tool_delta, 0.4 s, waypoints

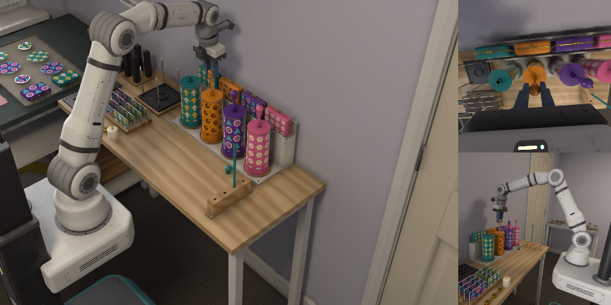R -54 1078 1635, 7 100 7, 67 0 -74, 22. Base. Camera 1359, 0 66 75, 100 0 0

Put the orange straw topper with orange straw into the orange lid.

R498500526500500500490
